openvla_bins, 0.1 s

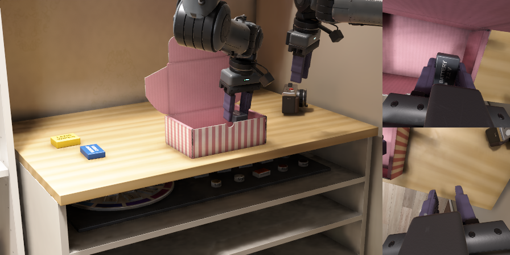R 285 -137 1680, -7 90 44, 52 -34 79, 32. L 115 -35 1652, -9 89 45, 87 -15 47, 37. Base. Camera 527, -1 -96 -29

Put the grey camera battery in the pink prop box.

128 128 128 128 128 128 88 128 139 131 128 128 128 86 128 128 128
